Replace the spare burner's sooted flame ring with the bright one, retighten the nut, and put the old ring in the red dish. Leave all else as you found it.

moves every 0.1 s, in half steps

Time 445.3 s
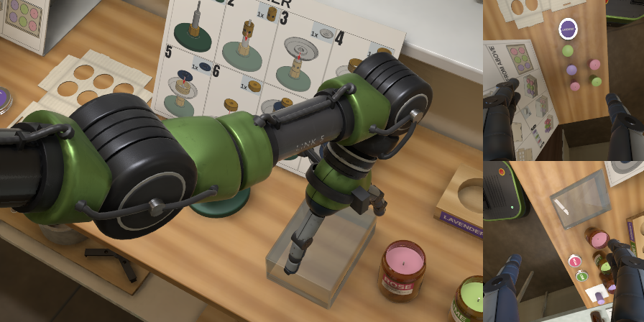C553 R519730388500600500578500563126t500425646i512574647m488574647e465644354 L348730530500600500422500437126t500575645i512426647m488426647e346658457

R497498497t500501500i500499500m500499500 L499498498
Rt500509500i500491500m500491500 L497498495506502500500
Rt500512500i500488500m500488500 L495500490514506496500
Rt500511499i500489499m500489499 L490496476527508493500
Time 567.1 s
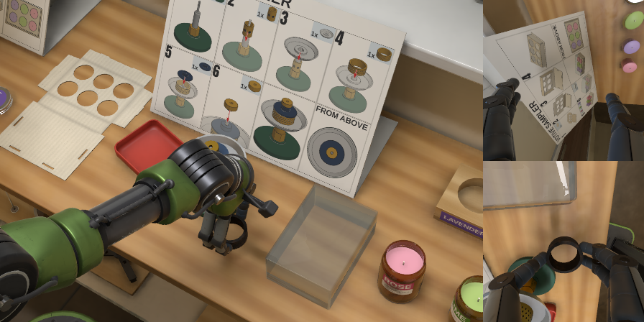C553 R482772418498600498449498414046t500469645i512531646m488532646e421678347 L364719549509589544420533449126t500575645i512426647m488426647e358677449

R467394519502490499500
R446398534504482499500
R423426556506474500500
R406454576506466502500
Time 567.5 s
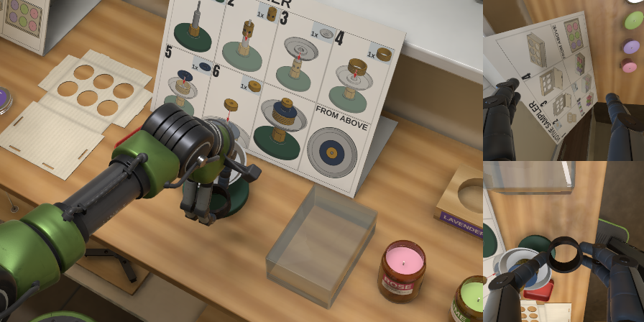C553 R475755423500600500456500410046t500469645i512531646m488532646e417677341 L363719549509589544420533449126t500575645i512426647m488426647e358677449

R398482595506462502500
R401496608503462503500
R408512619501464502500
R418522626498464501500
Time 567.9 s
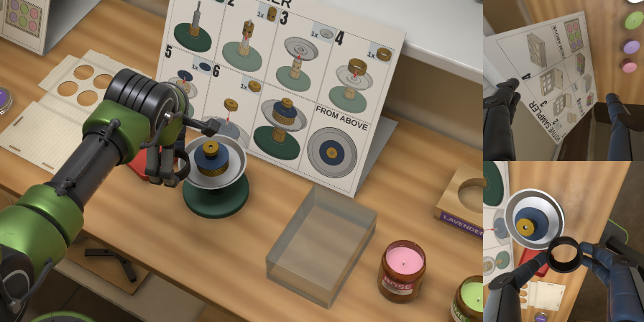C553 R459754440499600502476501403046t500469645i512531646m488532646e422678345 L364719549509589544420533449126t500575645i512426647m488426647e358677449

R430536629496466501500
R439546628496466501500
R450560617496470499500
R462570597498474499500
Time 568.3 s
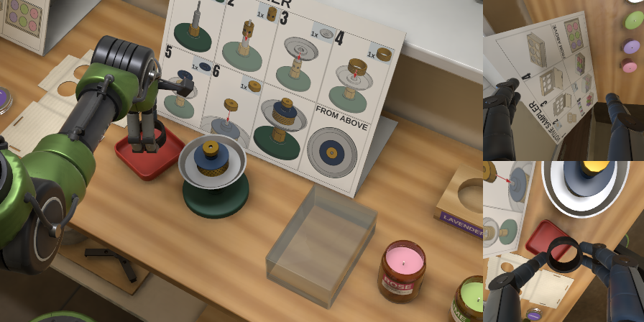C553 R448761461499600498495498400046t500469645i512531646m488532646e429677365 L363719549509589544420533449126t500575645i512426647m488426647e358677449

R476566566500482500500
R487552536
R494530513
R498514501
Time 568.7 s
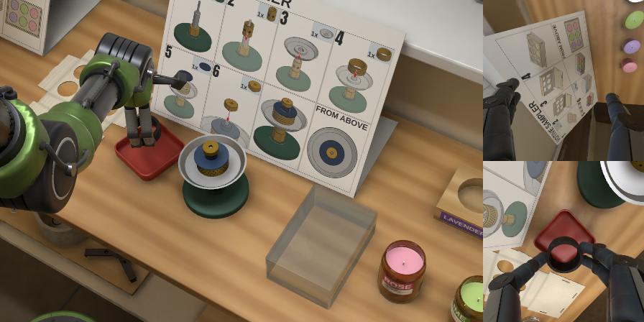C553 R445771470500600497503497400046t500469645i512531646m488532646e431674379 L363719549509589544420533449126t500575645i512426647m488426647e358677449

hold
hold
hold
hold
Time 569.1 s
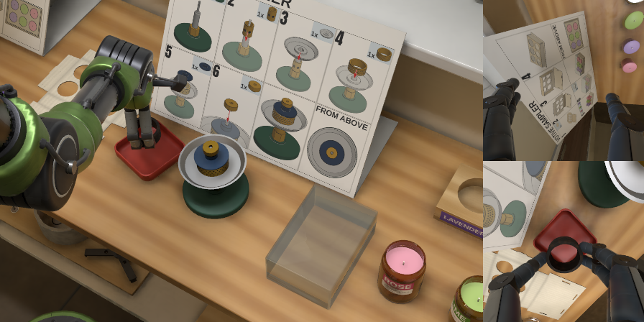C553 R445772470500600498503498400046t500469645i512531646m488532646e431674379 L363719549509589544420533449126t500575645i512426647m488426647e358677449

R502508499500496500500
R504520499501492498500
R507530498501492498500
R505534497500492500500
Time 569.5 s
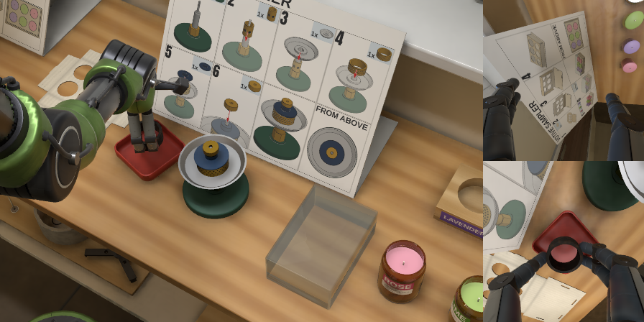C553 R445775471500600498507498400046t500469645i512531646m488532646e431673382 L363719549509589544420533449126t500575645i512426647m488426647e358677449

R503534497
R501532498
R501528498
R501522498
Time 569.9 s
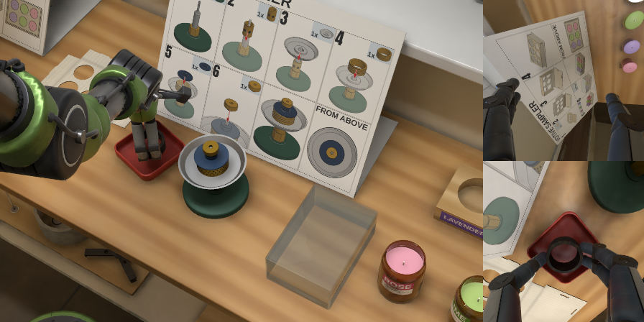C553 R446781471500600498509498400046t500469645i512531646m488532646e433671387 L363719549509589544420533449126t500575645i512426647m488426647e358677449

R501516498
R499510498t500509499i500492499m500492499
Rt500503500i500497500m500497500
Rt500499500i500501500m500501500
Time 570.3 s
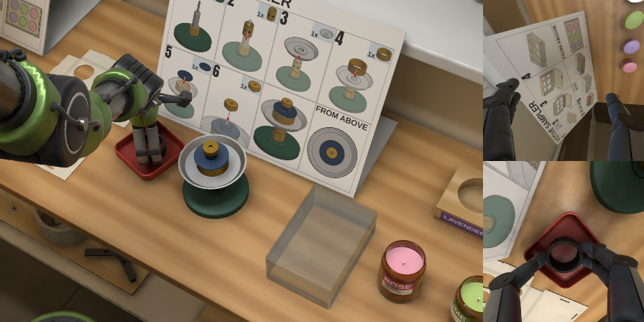C553 R446783470500600498509498400049t500467645i512533647m488533647e434669391 L363719549509589544420533449126t500575645i512426647m488426647e358677449

Rt500498500i500502500m500502500
Rt500497500i500503500m500503500
Rt500496500i500504500m500504500
hold
hold
Rt500498500
Ri500501500
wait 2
R501484498
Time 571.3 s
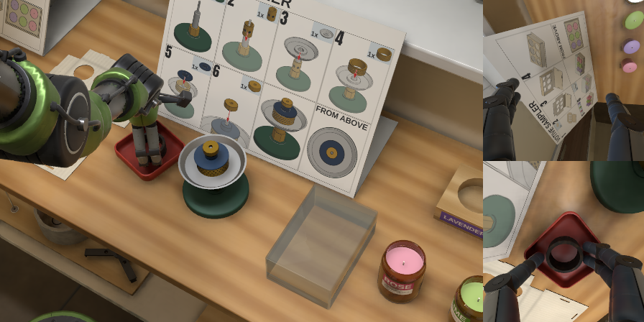C553 R446783471500600498508498400058t500462645i512537647m488537647e434669391 L363719549509589544420533449126t500575645i512426647m488426647e358677449

R501464498
R501426498
R499396496t500496500i500504500m500504500
R499376496t500492500i500509500m500509500
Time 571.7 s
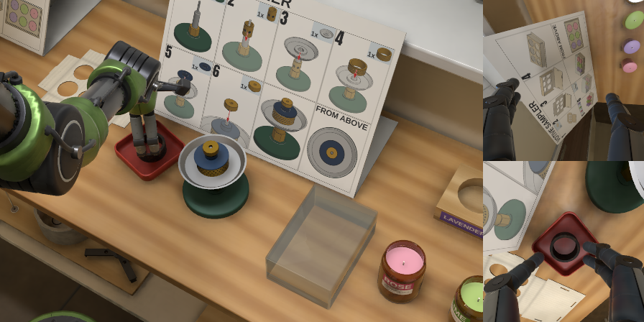C553 R446773471500600498509498400059t500461645i512538647m488538647e432673381 L363719549509589544420533449126t500575645i512426647m488426647e358677449

R500376494i500508500m500508500
R499406496t500495500
R501440498
hold
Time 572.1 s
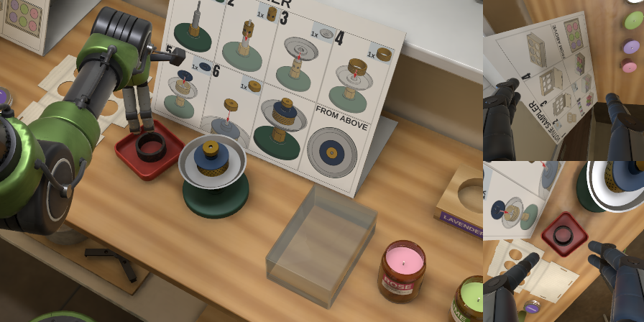C553 R446757470500600498508498400074t500454645i512545647m488545647e430676373 L363719549509589544420533449126t500575645i512426647m488426647e358677449

R501490498
hold
hold
R499498496
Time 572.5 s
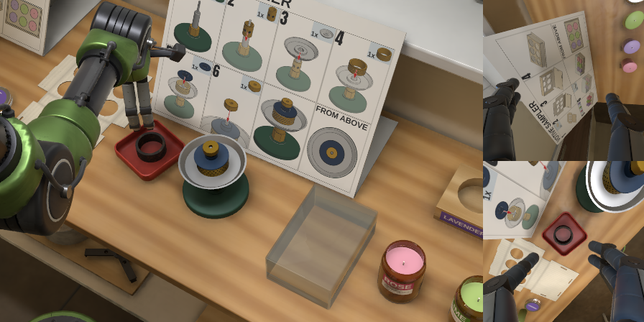C553 R446755471500600498508498400075t500454645i512545647m488545647e430676373 L363719549509589544420533449126t500575645i512426647m488426647e358677449

hold
hold
hold
hold
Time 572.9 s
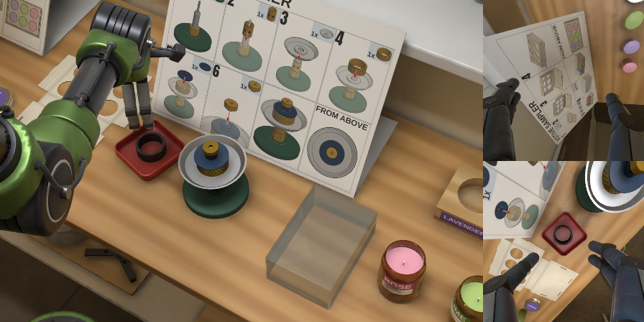C553 R446755470500600498508498400075t500454645i512545647m488545647e430676373 L363719549509589544420533449126t500575645i512426647m488426647e358677449

hold
hold
hold
hold
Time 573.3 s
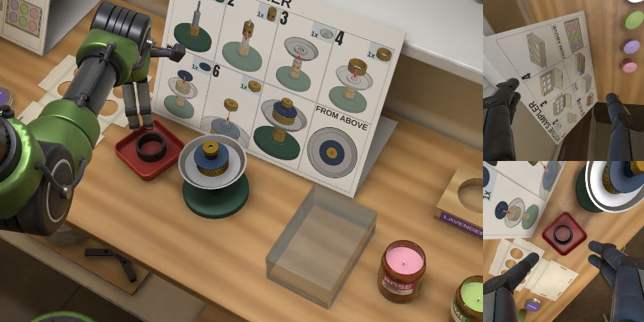C553 R446755470500600498508498400075t500454645i512545647m488545647e430676373 L363719549509589544420533449126t500575645i512426647m488426647e358677449

done
